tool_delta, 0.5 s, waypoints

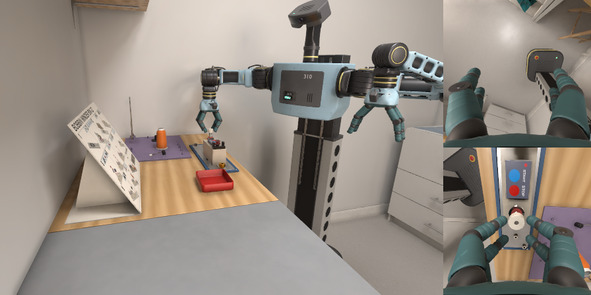R -52 276 1206, 0 100 0, -94 0 -34, 29, tips 18 -23 131, 19 22 131, -19 23 131, -19 -23 131. L 469 187 805, 0 100 0, -71 0 70, 112, tips 19 66 131, 19 -66 131, -19 -66 131, -19 66 131. Base. Camera 406, 1 29 96, 100 -2 0

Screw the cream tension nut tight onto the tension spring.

R502508500500500444489t500506500i500495500m500495500r500504500 L500500500 B500500500
